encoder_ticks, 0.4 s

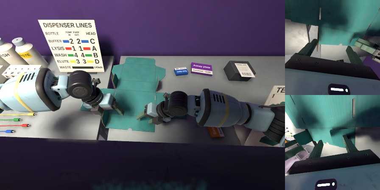R joints 75 34 -88 110 64 -49 78, 380 1 39, 3 58 -82, -4 -81 -58, 64. L joints 84 50 -86 120 76 -70 65, 383 153 88, -2 -28 -96, -5 -96 28, 96. Torso joints 465. Base. Head 2 56. Camera 146 3 591, 56 2 -83, 4 -100 0
2897,2430,1046,3299,2781,1489,2932,64,3005,2620,1071,3411,2909,1252,2789,96,465,0,0,2048,2072,2682

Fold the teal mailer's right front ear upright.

2892,2429,1043,3292,2780,1493,2927,65,2986,2631,1084,3404,2929,1293,2760,75,464,0,0,2048,2072,2682
